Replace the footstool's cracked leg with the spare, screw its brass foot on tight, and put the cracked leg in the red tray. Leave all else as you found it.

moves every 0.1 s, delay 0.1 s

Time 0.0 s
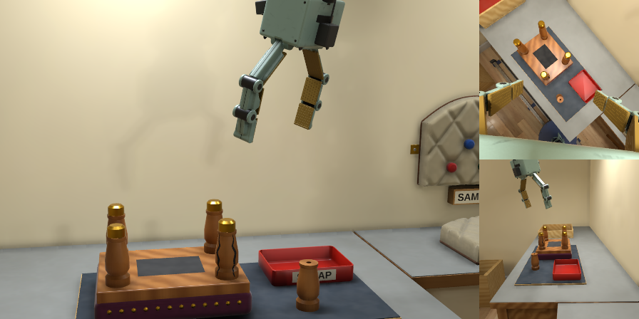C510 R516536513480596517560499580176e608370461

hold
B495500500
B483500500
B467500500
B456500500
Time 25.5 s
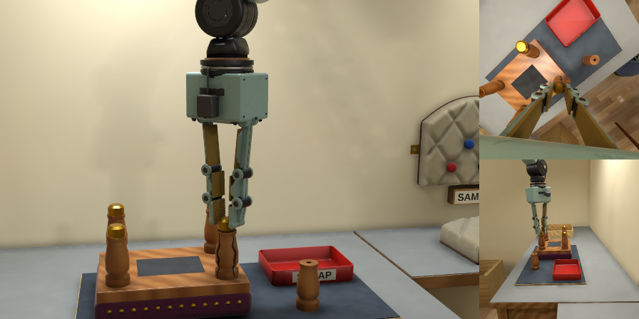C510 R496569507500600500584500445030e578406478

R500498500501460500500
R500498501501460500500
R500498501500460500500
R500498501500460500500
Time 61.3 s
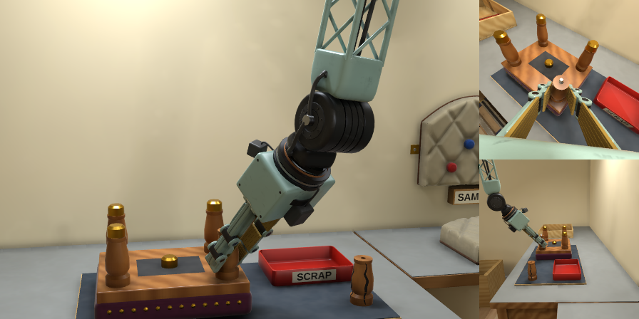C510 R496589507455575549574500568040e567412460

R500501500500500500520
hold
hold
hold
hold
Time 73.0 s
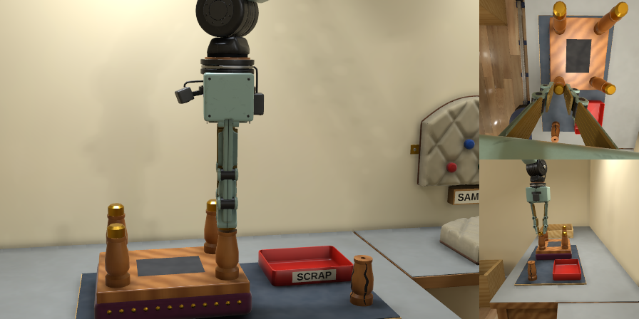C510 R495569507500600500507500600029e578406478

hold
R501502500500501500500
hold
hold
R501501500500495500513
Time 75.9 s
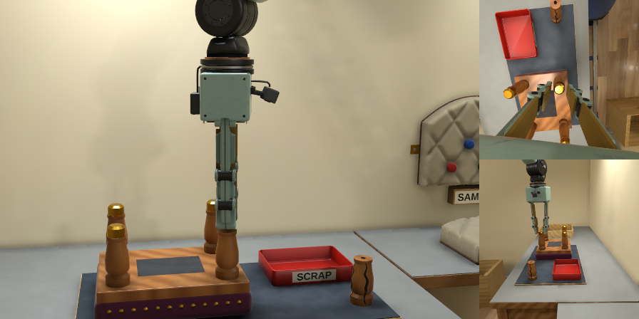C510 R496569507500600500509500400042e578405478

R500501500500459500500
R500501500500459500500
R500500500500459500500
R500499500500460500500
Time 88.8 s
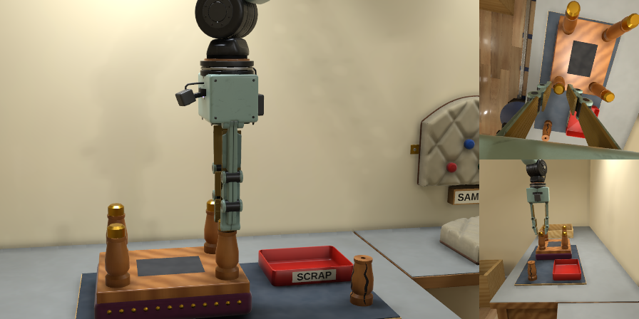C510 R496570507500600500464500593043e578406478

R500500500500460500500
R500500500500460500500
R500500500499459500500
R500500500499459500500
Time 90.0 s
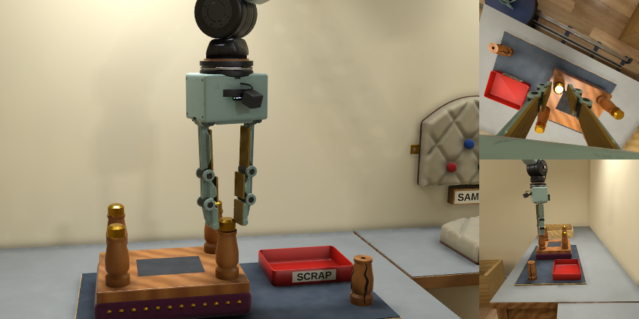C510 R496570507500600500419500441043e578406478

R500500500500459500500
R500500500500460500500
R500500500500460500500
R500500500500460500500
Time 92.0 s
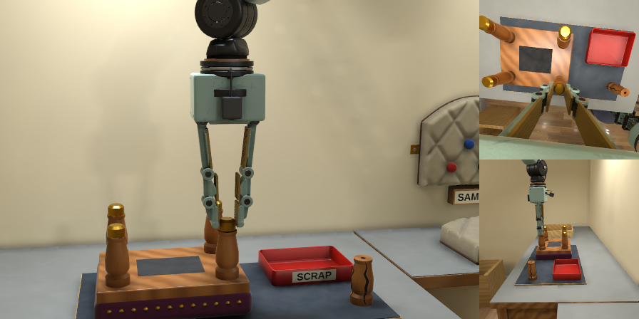C510 R496570507500600500600500507029e578406478

R500500500500540500500
R500500500500541500500
R500500500500540500500
R500500500500540500500
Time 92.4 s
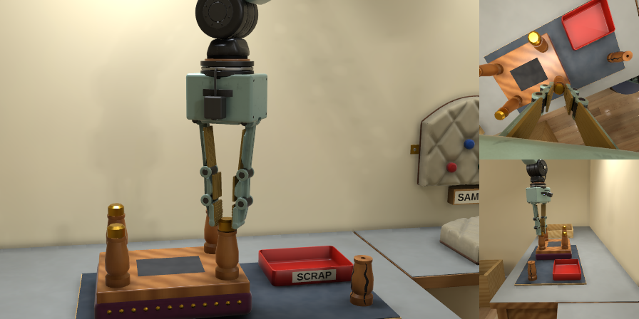C510 R496570507500600499586500449029e578406478

R500500500500541500500
R500500500500541500500
R500500500500540500500
R500500500500540499500
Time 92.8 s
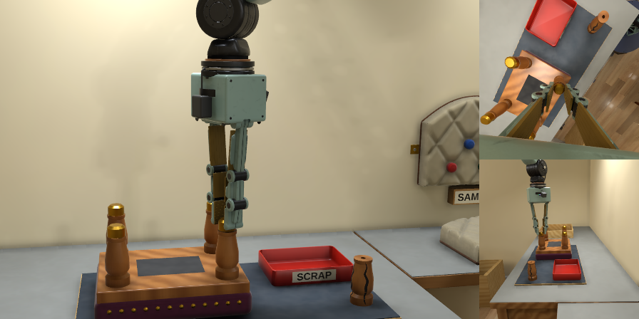C510 R496570507500600500541500409029e578406478

R500500500500540499500
R500500500500540500500
R500500500500541500500
R500500500500541500500
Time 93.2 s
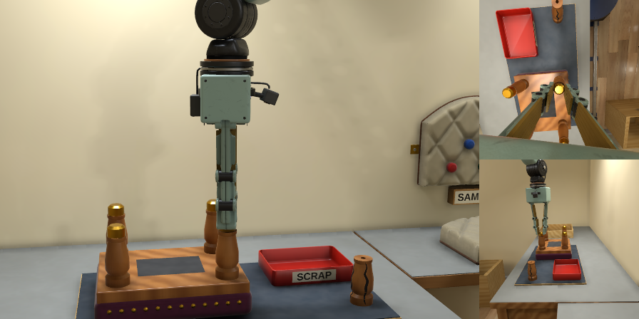C510 R496570507500600500481500402029e578406478

R500500500500540500500
R500500500500540500500
R500500500500540500500
R500500500500540500500
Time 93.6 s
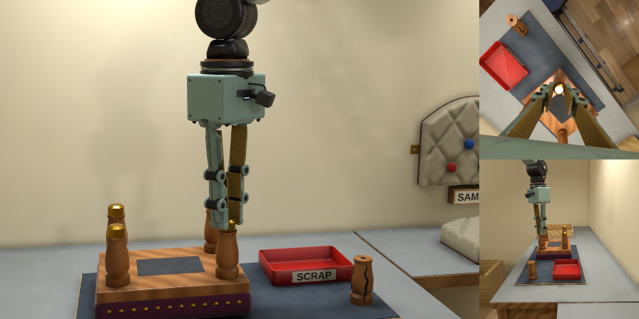C510 R496570507500600500428500430029e578406478

R500500500500540500500
R500500500500541500500
R500500500500541500500
R500500500500540500500
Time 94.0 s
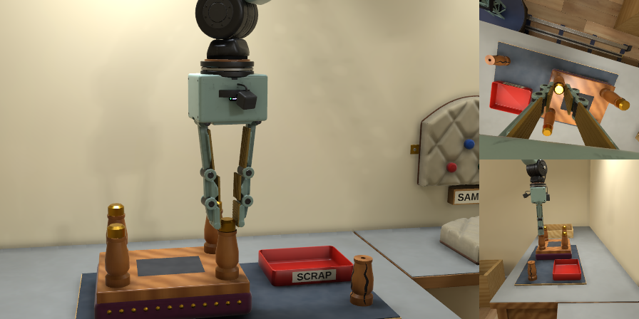C510 R496570507500600500401500485029e578406478

R500500500500540500500
R500500500500540500500
R500500500500540500500
R500500500500541500500
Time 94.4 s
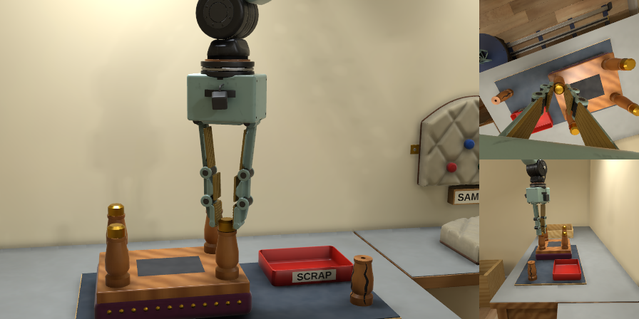C510 R496570507500600500410500544029e578406478

R500500500500541500500
R500500500500540500500
R500500500500540500500
R500500500500540500500
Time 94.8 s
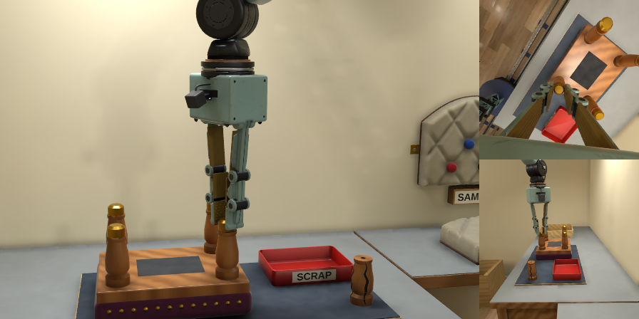C510 R496570507500600500452500587029e578406478

R500500500500540500500
R500500500499540500500
R500500500499536500500
R500500500500521500500
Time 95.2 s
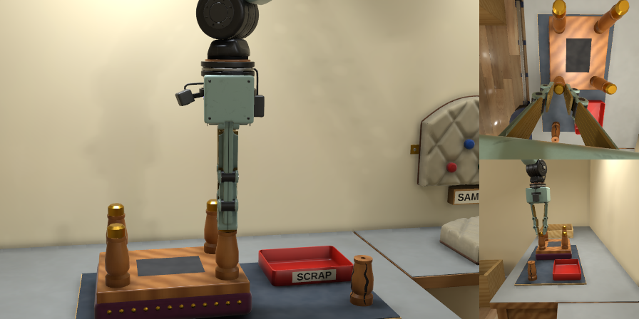C510 R496570507499600500508500600029e578406478

hold
hold
R500500500500494500514
R500500500500487500500
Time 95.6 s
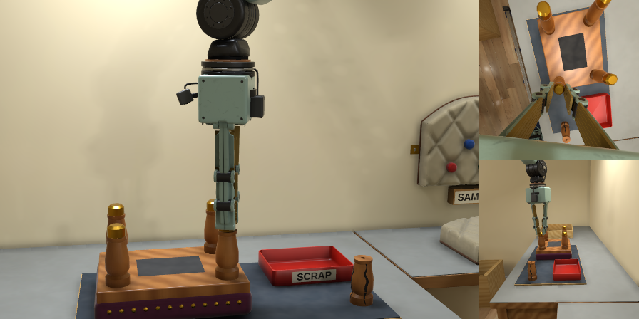C510 R496570507499600500510500599029e578406478

R500500500500475500500
R500500500500464500500
R500500500500459500500
R500500500500458500500
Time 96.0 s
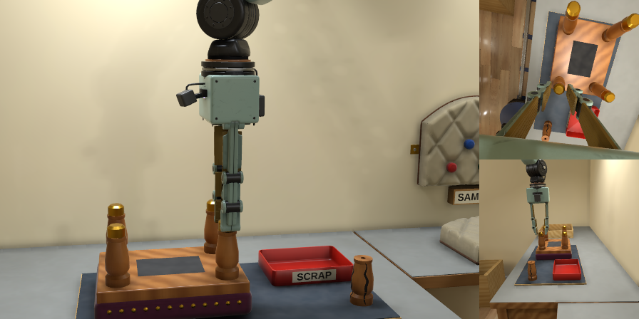C510 R496570507499600500463500593043e578406478

R500500500500459500500
R500500501500459500500
R500500500500459500500
R500500500500459500500
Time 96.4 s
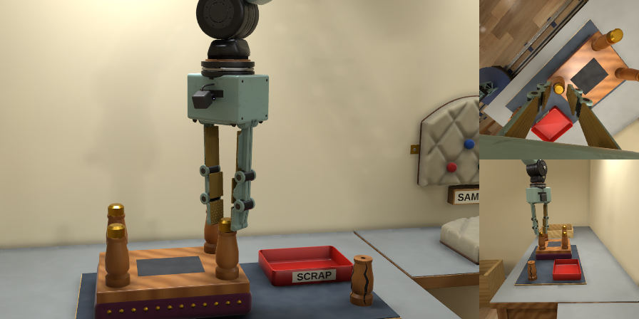C510 R496570507500600500415500553043e578406478

R500500500500459500500
R500500500500459500500
R500500500500459500500
R500500500500459500500
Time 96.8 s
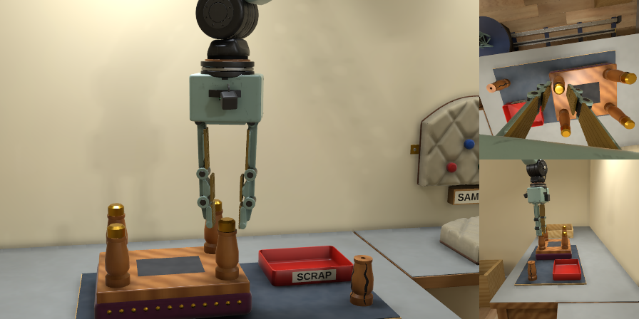C510 R496570507500600500400500494043e578406478

R500500500500459500500
R500500500500458500500
R500500500500459500500
R500500500500459500500
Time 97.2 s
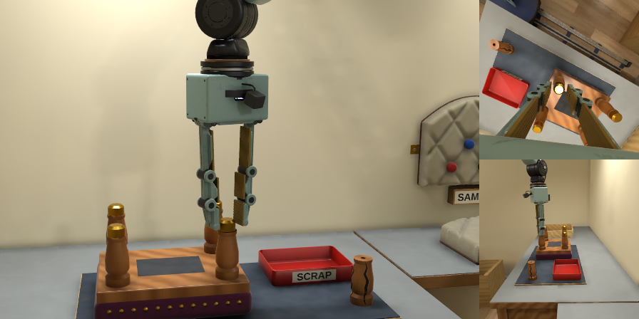C510 R496570507500600500423500437043e578406478

R500500500500459500500
R500500500500458500500
R500500500500459500500
R500500500500459500500
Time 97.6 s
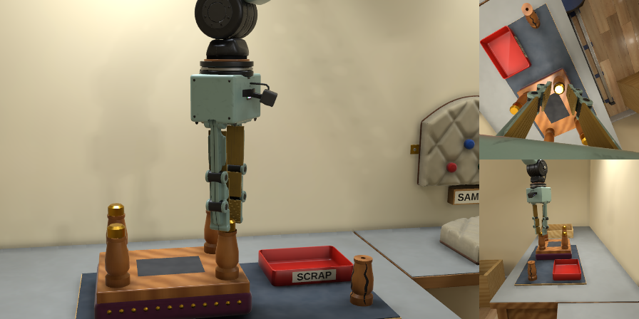C510 R496570507500600500474500403043e578406478

R500500500500459501500
R500500500500459501500
R500500500500459500500
R500500500500459500500
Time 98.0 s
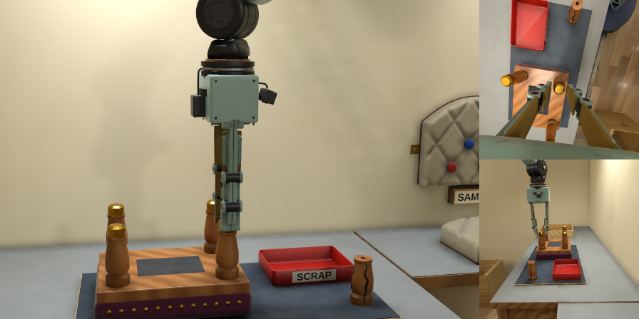C510 R496570507500600500536500407043e578406478

R500500500500459500500
R500500500500459500500
R500500500500459500500
R500500500500458500500
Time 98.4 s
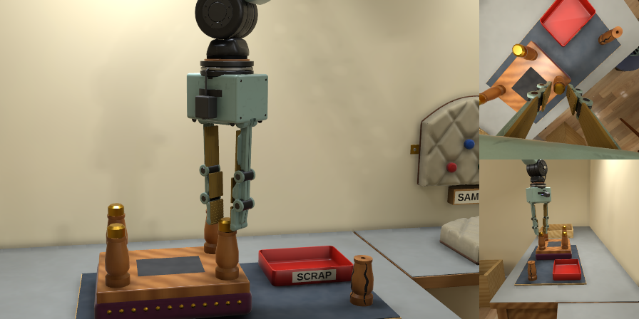C510 R496570507500600500584500445043e578406478

R500500500500458500500
R500500500500459500500
R500500500500459500500
R500500500500459501500
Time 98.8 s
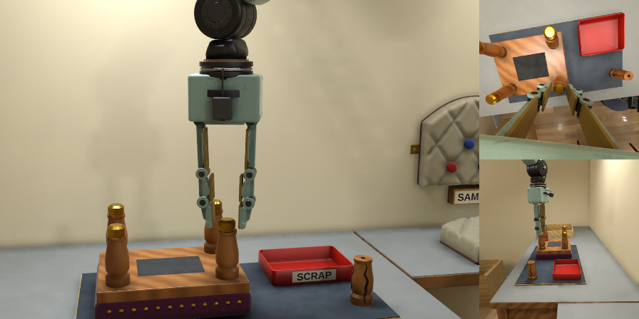C510 R496570507500600500600500505043e578406478

R500500500500459501500
R501500500500460500500
R500500500500463500460
R499501500500481500460
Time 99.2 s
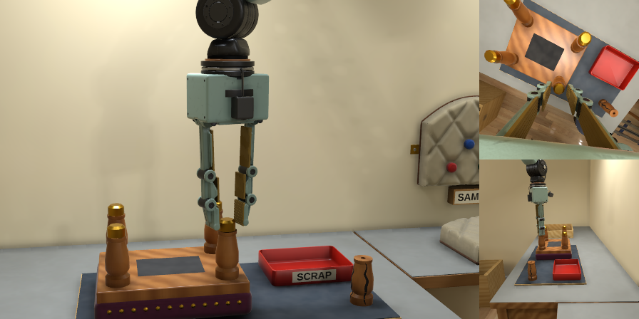C510 R496570507500600500583500555043e578406478

R500500500500502500460
R500500500500522500467
R500500500500535500500
R500500500500541500500
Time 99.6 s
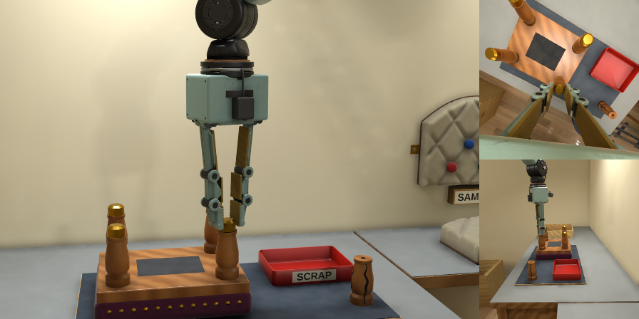C510 R496570507500600500592500539029e578406478

R500500500500542500500
R500500500500541500500
R500500500500541500500
R500500500500541500500
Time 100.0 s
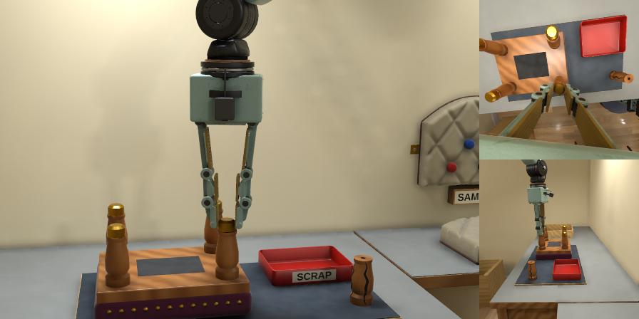C510 R496570507500600500597500478029e578406478

R500500500500541500500
R500500500500541500500
R500500500500541500500
R500500500500540500500
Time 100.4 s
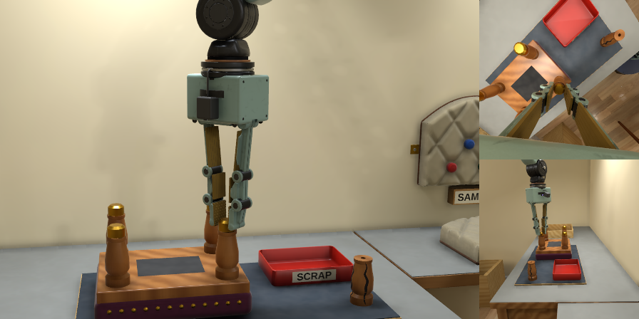C510 R496570507500600500572500430029e578406478

R500500500500540500500
R500500500500541500500
R499500500500541500500
R499500500499540500500
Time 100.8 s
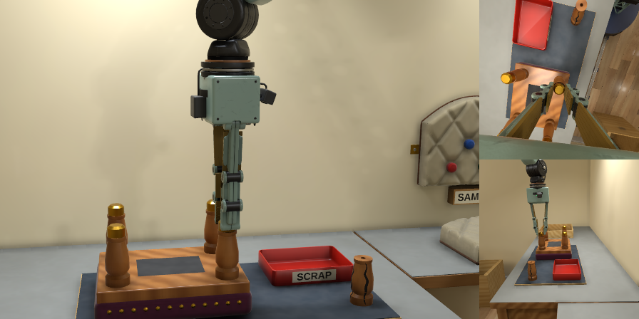C510 R496570507500600500511500401029e578406478

R499500500499540500500
R500500500500541500500
R500500500500541500500
R500500500499541500500
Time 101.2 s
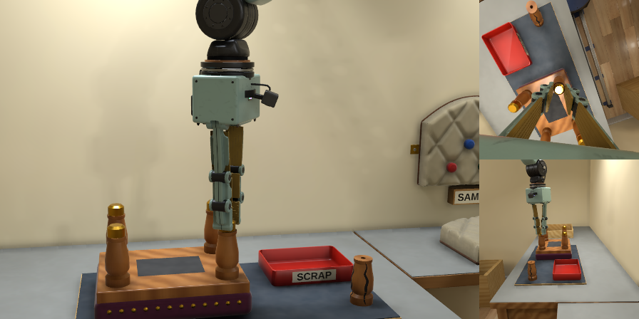C510 R496570507500600500451500413029e578406478

R500500500499541500500
R500500501500541500500
R500500500500541500500
R500499500500541500500
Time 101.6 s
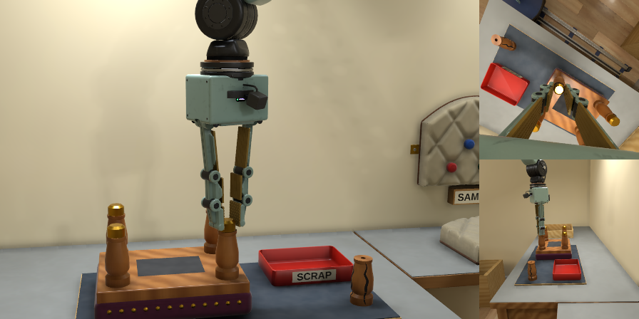C510 R496570507500600500410500457029e578406478

R500499500500540500500
R500499501500540500500
R500499501500541500500
R500500501500541500500
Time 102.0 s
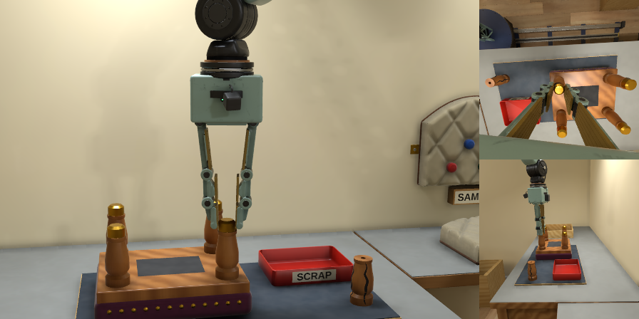C510 R496570507500600500402500517029e578406478

R500500500500541500500
R500500500500541500500
R500500500500540500500
R500500501500540500500
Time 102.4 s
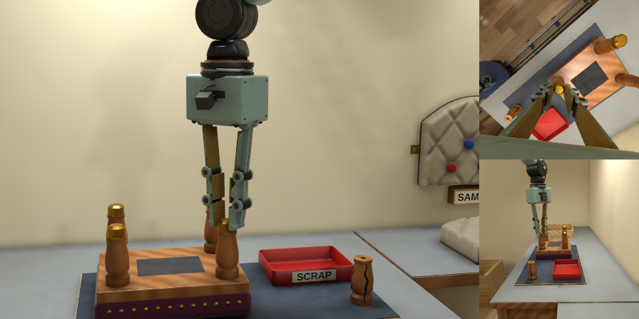C510 R496570507500600500429500571030e578406478

R500500500500530500500
hold
R500500500500504500500
hold
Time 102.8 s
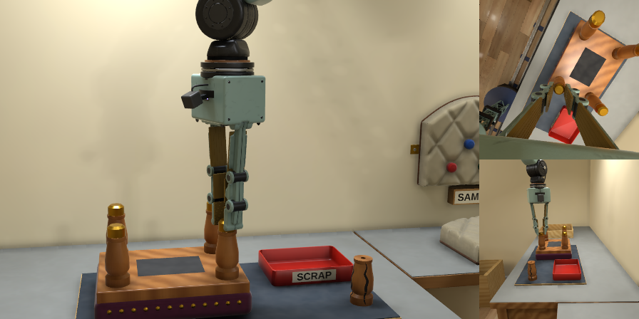C510 R496570507500600500449500586030e578406478

hold
R500500500500507500500
R500499500500515500500
R500500500500520500500
R500500500500521500500
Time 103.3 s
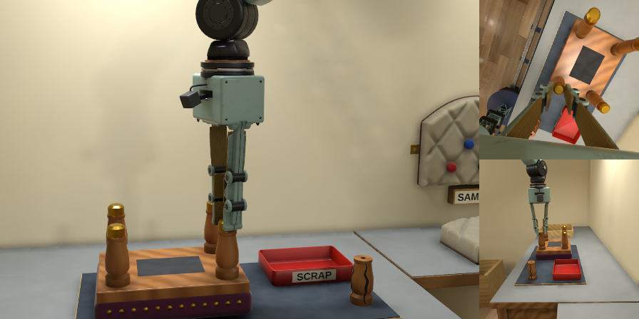C510 R496570507500600500461500592030e578406478

R500500500500515500500
hold
hold
R500500500500501500520
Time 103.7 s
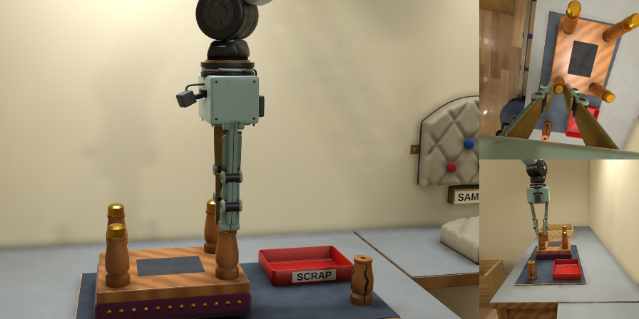C510 R496570507500600500478500597030e578406478

hold
hold
hold
R500499500500500500514
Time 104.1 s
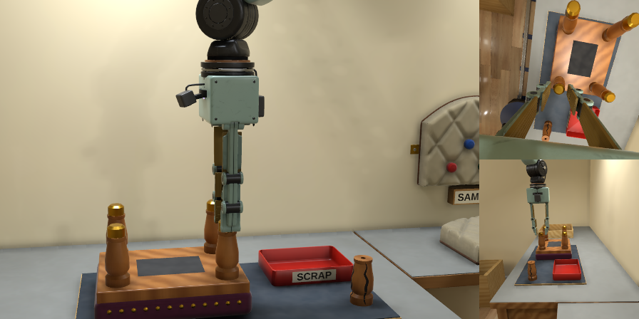C510 R496570507500600500478500598050e578406478

R500492500499499500500
R501483500498499500500
R509483502493498501500
R520489503488496503500
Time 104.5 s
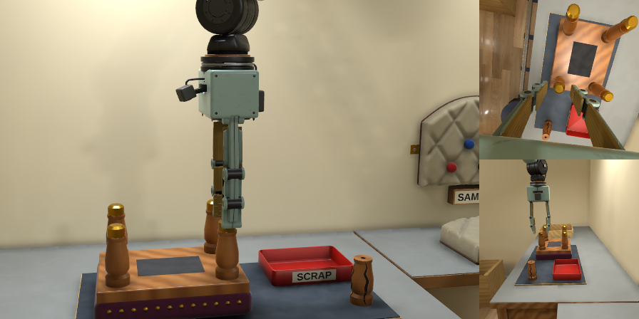C510 R496566507499600498477502597064e581403479

R528498505484495505500
R532502504482495507500
R534507505482496509500
R535508505483498511500
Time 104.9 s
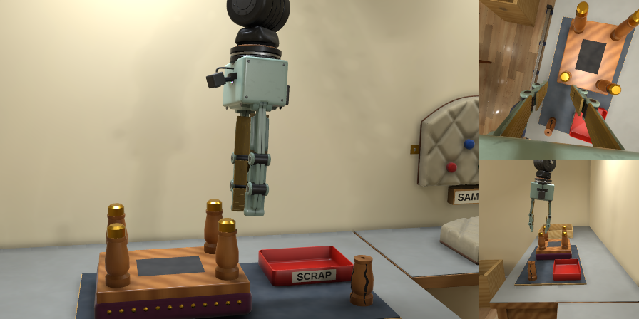C510 R506565508493598479470518594064e588401488

R535509504485499513500
R534510506487500514500
R534511506489502514500
R534512505492503513500
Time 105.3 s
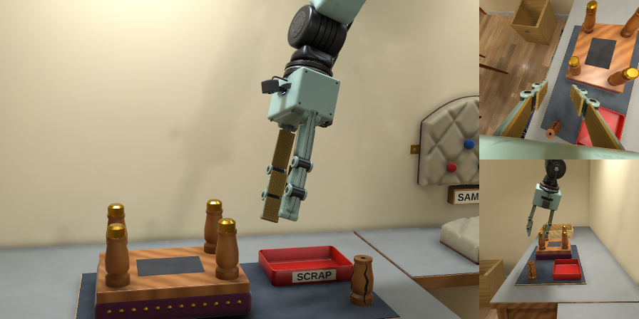C510 R523569510473587458463531588064e601400506

R534511505495504513500
R534511505498505513500
R534511506501505512500
R533511505503505510500
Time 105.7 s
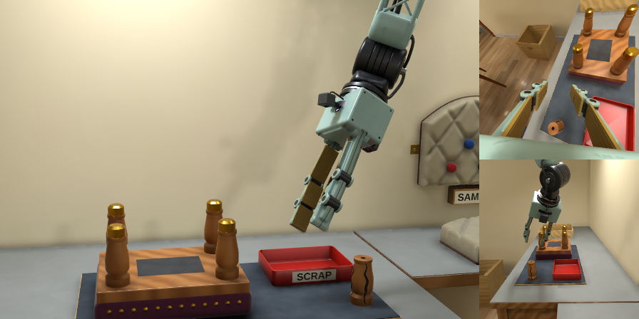C510 R538574513453577457463528589064e611400518

R532511505505505509500
R532512505508505507500
R532511505510504505500
R530510504511503503500
